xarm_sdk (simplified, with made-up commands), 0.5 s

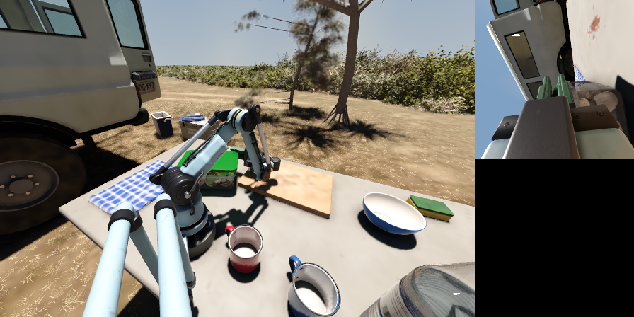R 252 299 112, -62 79 1, -4 -2 -100, 16. Camera 31 -356 489, 30 80 -52, 94 -35 0
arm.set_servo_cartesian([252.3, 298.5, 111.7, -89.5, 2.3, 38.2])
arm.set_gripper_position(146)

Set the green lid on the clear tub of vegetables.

arm.set_servo_cartesian([251.8, 297.5, 89.3, -89.5, 2.4, 38.2])
arm.set_gripper_position(91)
